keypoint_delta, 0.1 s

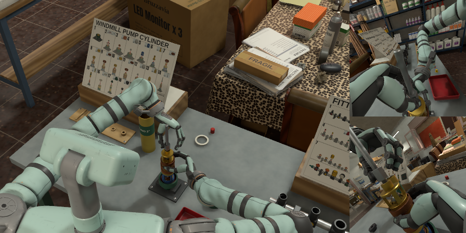R -35 1067 887, -92 22 33, 33 0 94, 40, tips 14 14 104, 20 67 105, 6 66 105. L -30 981 885, -4 86 -50, -99 3 13, 33, tips 13 -15 104, 20 -61 105, 5 -61 105. Base. Camera 1214, -1 69 72, 100 1 0

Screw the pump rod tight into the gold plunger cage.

R500500499506500514496500487t500519496i499488498m500489498 L503502511503495491495499498t500498500i500500500m500500500 B500500500
